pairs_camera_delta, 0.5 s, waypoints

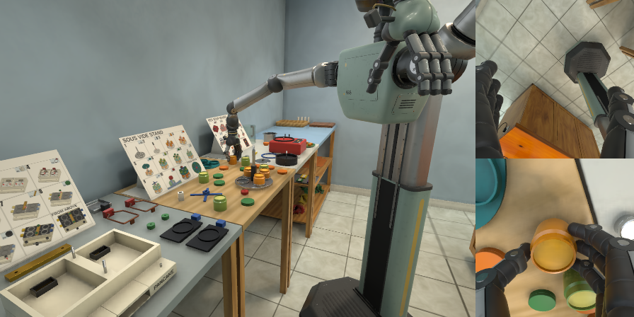R -30 -3 1602, 1 96 26, 74 -18 65, 48, tips 0 -35 145, 23 24 146, 0 31 147, -23 20 147. L 317 -142 502, 2 96 27, -22 -26 94, 126, tips 0 76 145, 23 -74 147, 0 -74 147, -23 -74 147. Base. Camera 466, -2 -96 -27

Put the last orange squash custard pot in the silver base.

R: position x=-11 y=-29 z=-81 rotation rx=+0.0 ry=-13.9 rz=-3.6 grip=-15 thumb thumb_x=+0 thumb_y=+15 thumb_z=-3 index index_x=+0 index_y=-9 index_z=-2 middle middle_x=+0 middle_y=-9 middle_z=-1 ring ring_x=+0 ring_y=-7 ring_z=-2 | L: rotation rx=+0.0 ry=+0.0 rz=+0.1 | base forward=+1 left=+0 turn_left=+0.0
